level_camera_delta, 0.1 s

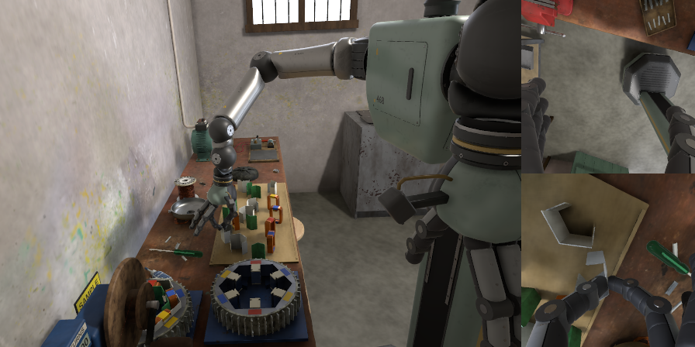R -151 566 954, -11 99 -5, -89 -12 -45, 0, tips 0 -8 144, 23 89 139, 0 5 146, -23 89 139. L 186 249 267, 0 100 0, -16 0 99, 126, tips 0 76 145, 23 -74 147, 0 -74 147, -23 -74 147. Base. Camera 649, -2 38 93, 100 4 0

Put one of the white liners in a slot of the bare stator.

R500470499t500509496i500493504m500484492r500493504 L500500500500500500500 B500500500
